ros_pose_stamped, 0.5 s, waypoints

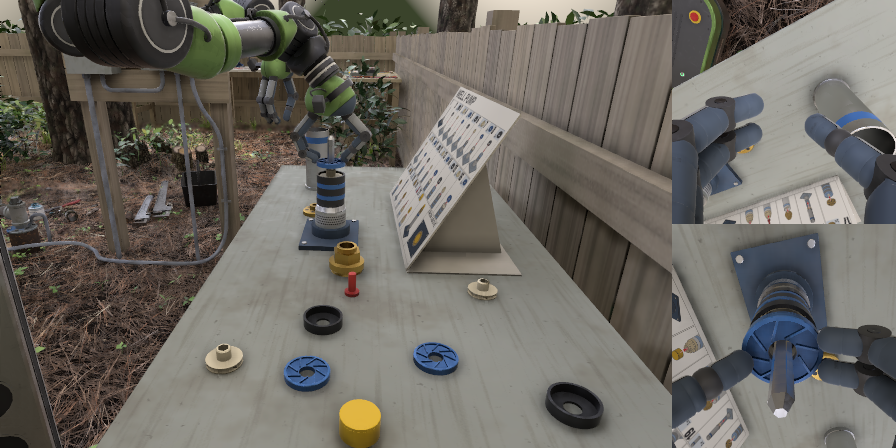R 462 -79 151, -1 -2 -100, -72 70 -1, 40, tips 0 -28 129, 12 29 131, -12 29 130. L 521 221 192, 0 0 -100, 94 34 0, 29, tips 0 24 145, 12 -23 147, -12 -23 146. Base. Camera -17 -781 365, 53 76 -37, 82 -57 1
right_pose: {position: {x: 0.4624, y: -0.0795, z: 0.1510}, orientation: {x: 0.389, y: -0.921, z: 0.006, w: 0.006}}
right_gripper: {position: 0.0396}
right_thumb: {thumb_x: 0.0000, thumb_y: -0.0280, thumb_z: 0.1288}
right_index: {index_x: 0.0115, index_y: 0.0286, index_z: 0.1307}
right_middle: {middle_x: -0.0115, middle_y: 0.0287, middle_z: 0.1304}
left_pose: {position: {x: 0.5212, y: 0.2212, z: 0.1923}, orientation: {x: 0.572, y: 0.820, z: -0.001, w: 0.001}}
left_gripper: {position: 0.0290}
left_thumb: {thumb_x: 0.0000, thumb_y: 0.0235, thumb_z: 0.1450}
left_index: {index_x: 0.0115, index_y: -0.0225, index_z: 0.1467}
left_middle: {middle_x: -0.0115, middle_y: -0.0226, middle_z: 0.1464}
base: {forward: 0.0000, left: 0.0000, turn_left: 0.000}

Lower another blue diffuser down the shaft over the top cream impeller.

right_pose: {position: {x: 0.4624, y: -0.0795, z: 0.1330}, orientation: {x: 0.389, y: -0.921, z: 0.008, w: 0.002}}
right_gripper: {position: 0.0249}
right_thumb: {thumb_x: 0.0000, thumb_y: -0.0217, thumb_z: 0.1265}
right_index: {index_x: 0.0115, index_y: 0.0225, index_z: 0.1285}
right_middle: {middle_x: -0.0115, middle_y: 0.0242, middle_z: 0.1290}
left_pose: {position: {x: 0.5212, y: 0.2208, z: 0.1923}, orientation: {x: 0.572, y: 0.820, z: -0.001, w: 0.000}}
left_gripper: {position: 0.0292}
left_thumb: {thumb_x: 0.0000, thumb_y: 0.0245, thumb_z: 0.1450}
left_index: {index_x: 0.0115, index_y: -0.0230, index_z: 0.1468}
left_middle: {middle_x: -0.0115, middle_y: -0.0232, middle_z: 0.1464}
base: {forward: 0.0002, left: -0.0002, turn_left: 0.000}
